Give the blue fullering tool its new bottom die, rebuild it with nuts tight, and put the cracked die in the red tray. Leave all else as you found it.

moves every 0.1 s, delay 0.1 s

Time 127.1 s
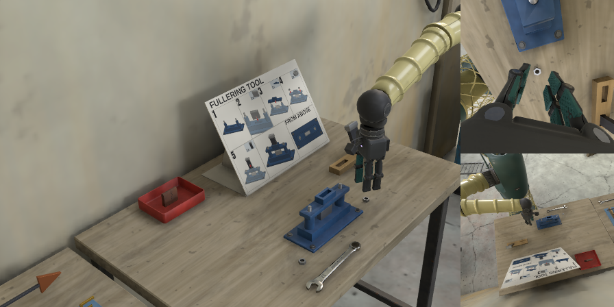C530 R580726600500600500474500597038e666638678

R500501500500501500490
R499507500
R499514499500502500500
R499520499500502500500
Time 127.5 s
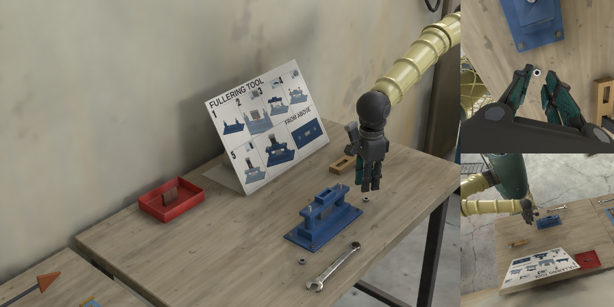C530 R580728600500600500475500597028e666639678

R499522499500502500500
R500519499e494509502
R500515500
R500509500
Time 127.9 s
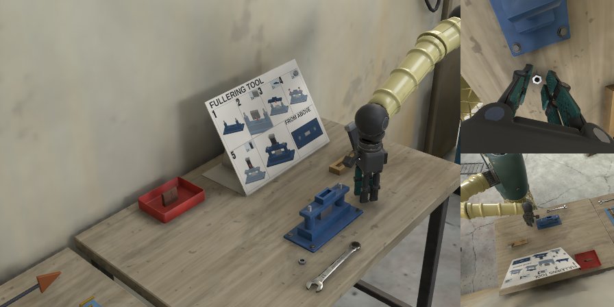C530 R580738600500600500478500597028e662643678

R500504499
hold
hold
R500500500500500501479
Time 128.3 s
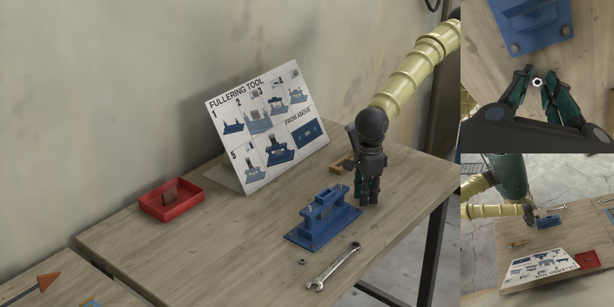C530 R580739600500600500478500597028e662643678

hold
hold
hold
hold
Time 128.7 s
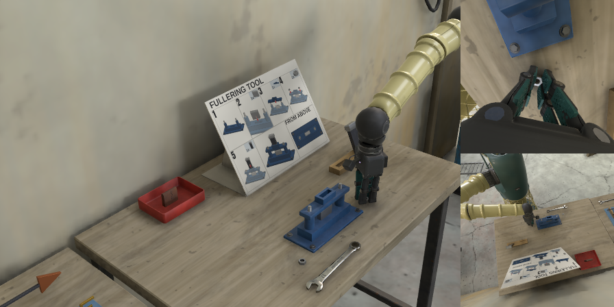C530 R580739600499600500478500597012e662643678

hold
R500489500
R500478500
R500465499e509488498
R500459499e511486497
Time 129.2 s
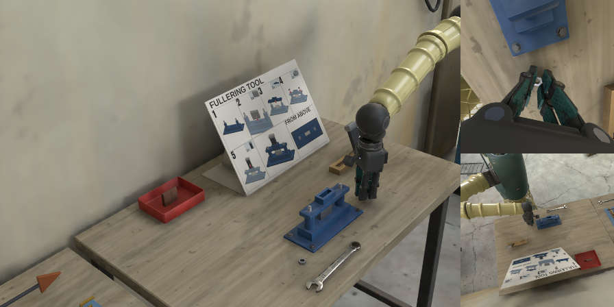C530 R580733600499600500478500597012e665639678

R497454499e510483494
R494454495e504483491
R483463487e489484484
R471476480500499499500e474488478
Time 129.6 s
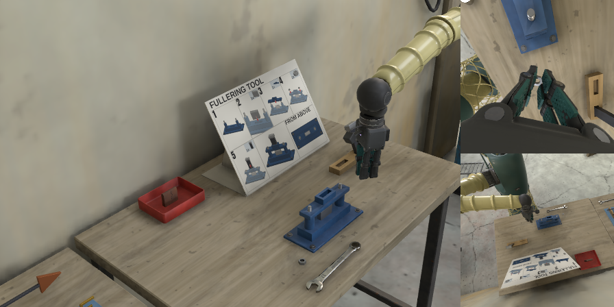C530 R578713598499600500478500597012e666632674

R464490474e465494475
R464499474e463498475
R471504479e471500480
R479505485e479502486
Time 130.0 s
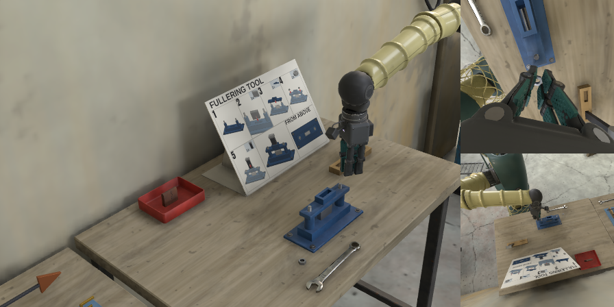C530 R565709589501600500477500597012e654630666

R488508491e487504492
R494509496e493504497
R499507499
hold
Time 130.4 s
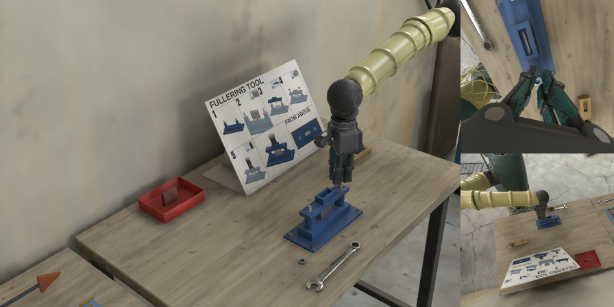C530 R558712585500600500477500597012e648632662

hold
hold
R499501500
R498502501
R499503500
